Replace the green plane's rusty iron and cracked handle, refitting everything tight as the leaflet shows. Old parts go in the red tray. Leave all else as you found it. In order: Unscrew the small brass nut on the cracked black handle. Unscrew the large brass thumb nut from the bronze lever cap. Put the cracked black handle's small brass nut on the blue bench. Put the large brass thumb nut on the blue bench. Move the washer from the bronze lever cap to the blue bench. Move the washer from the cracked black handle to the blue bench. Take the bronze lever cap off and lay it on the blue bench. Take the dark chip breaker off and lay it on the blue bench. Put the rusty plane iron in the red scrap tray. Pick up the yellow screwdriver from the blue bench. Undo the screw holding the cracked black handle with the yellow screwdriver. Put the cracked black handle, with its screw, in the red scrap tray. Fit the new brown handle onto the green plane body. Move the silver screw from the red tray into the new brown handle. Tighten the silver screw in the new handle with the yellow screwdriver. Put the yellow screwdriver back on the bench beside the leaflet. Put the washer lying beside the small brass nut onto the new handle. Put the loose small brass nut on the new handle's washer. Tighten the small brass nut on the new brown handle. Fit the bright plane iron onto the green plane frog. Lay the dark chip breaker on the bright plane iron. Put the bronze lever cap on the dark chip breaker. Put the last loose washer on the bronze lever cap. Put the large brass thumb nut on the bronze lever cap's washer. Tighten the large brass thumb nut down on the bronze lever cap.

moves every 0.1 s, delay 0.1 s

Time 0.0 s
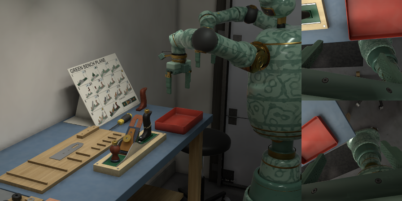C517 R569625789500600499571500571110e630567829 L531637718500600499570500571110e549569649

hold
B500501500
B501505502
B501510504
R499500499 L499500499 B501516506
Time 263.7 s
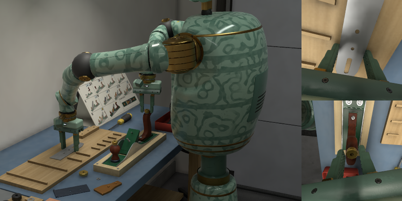C517 R497651689499600500400499506029e531573749 L420682663500600500410500544050e457582606

R501501498501439500500
R501501497501440501500
R502501497501440501500
R502501498501439501500
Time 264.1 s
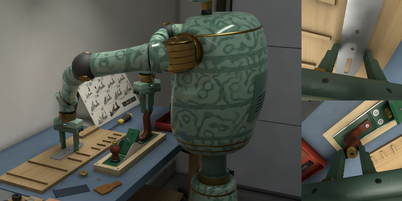C517 R497651689500600500431500427029e532577750 L420682663500600500410500544050e457582606

R502501498501439501500
R502500497501439501500
R502501497502439500500e503521498
R501501497502440500500
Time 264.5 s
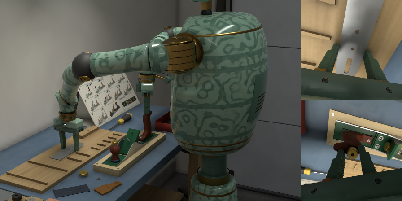C517 R497651689499600500512500401029e534582751 L420682663500600500410500544050e457582606

R501501497501439500500
R502501498501447501472
R502500498500488501500
R502500497500532500500
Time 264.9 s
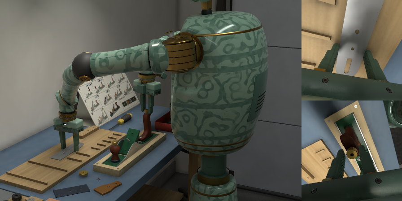C517 R497651689500600500581500442026e535587751 L420682663500600500410500544050e457582606

R501500497500556500500
R501500497500561500500
R501500498500562500500
R501500498500562500500
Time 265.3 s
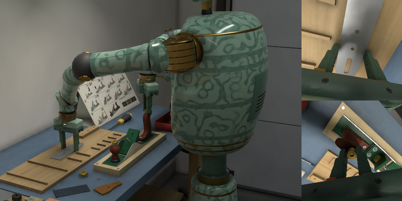C517 R498651689499600500533500406019e534584751 L420682663500600500410500544050e457582606

R501501498499561500500
R501501498499562500500
R501501498499562499500
R501501499500562499500
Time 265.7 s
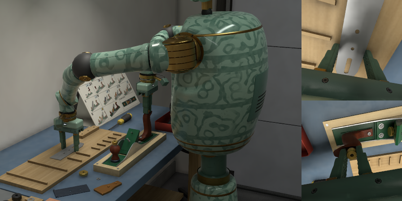C517 R497652688499600500449500414019e532579750 L420682663500600500410500544050e457582606

R501501499500562500500e498500498
R502501499500562500500
R502501499500562500500
R502501499500562500500
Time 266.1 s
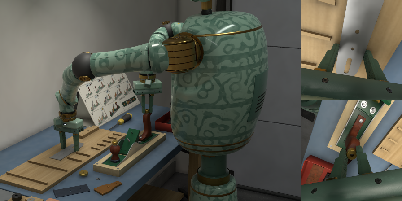C517 R497652688500600500401500484019e531575750 L420682663500600500410500544050e457582606

R503501499500562500500
R503501499500562499500
R503501498500562499500
R503501498500562499500
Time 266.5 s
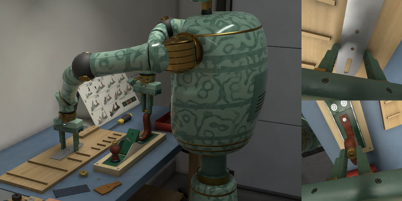C517 R497652689499600500425500566019e530569748 L420682663500600500410500544050e457582606

R503501498500562499500
R503501497500563499500
R503501497500563499500e497502497
R504501497500559499500
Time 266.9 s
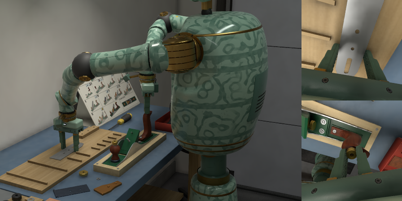C517 R497652689499600500502500600019e528564746 L420682663500600500410500544050e457582606

R504501497500539500500
R504501497500517500500
hold
hold
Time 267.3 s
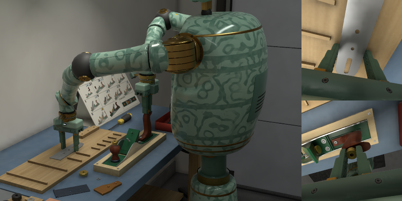C517 R497652689499600501555500584019e528561745 L420682663500600500410500544050e457582606

R504501497499524500500
R504501497499540500510
R504501497500512500500
R502501497500469500500
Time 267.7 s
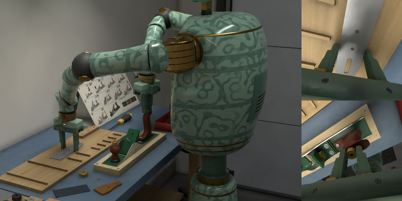C517 R497652689500600500575500566029e527559744 L420682663500600500410500544050e457582606

R502501497501445500500
R502501498501440500500
R502501498501440500500
R501502498501440501500
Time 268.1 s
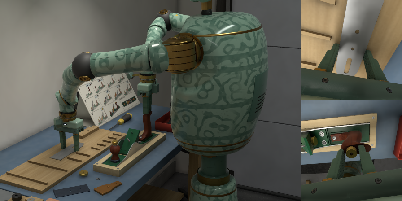C517 R497651689500600500523500597029e528563746 L420682663500600500410500544050e457582606

R502502497501439501500
R502501498501439500500
R502500498502439500500
R502501498502439501500
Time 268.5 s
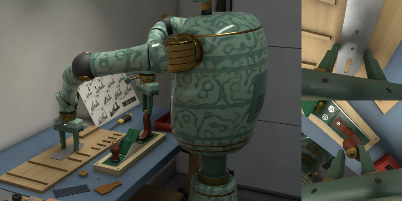C517 R497652689500600500440500580029e530568748 L420682663500600500410500544050e457582606

R501501497501439501500
R502502497501439500500
R502501498501439500500
R502501498501439501500
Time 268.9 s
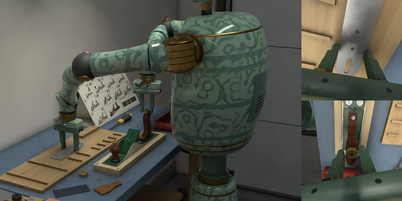C517 R497652689500600500400500506029e531573749 L420682663500600500410500544050e457582606

R501501498501440501500
R501501497501439501500e504523501
R502501497501439501500
R502501498501439501500
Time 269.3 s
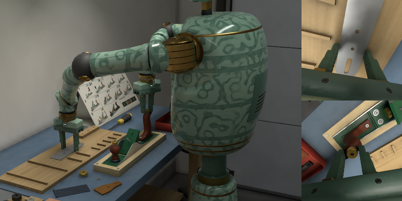C517 R497652689500600500431500427029e532578750 L420682663500600500410500544050e457582606

R502501498502440501500
R501501497502440501500
R501500497501439500500
R502501498501439500500
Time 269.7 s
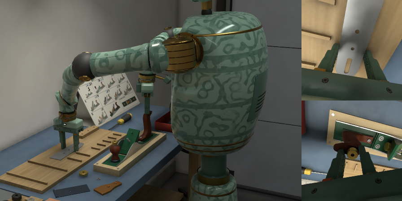C517 R497652689499600500511500401029e533582751 L420682663500600500410500544050e457582606

R502501498501439501500
R502501497501447501472
R501500497501487500500
R501501497500532500500
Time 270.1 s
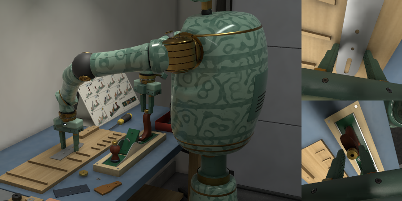C517 R497652689499600500581500442020e535587751 L420682663500600500410500544050e457582606

R501501497500556500500
R501501497500562500500e497498498
R501501497500562500500
R501501498500561500500
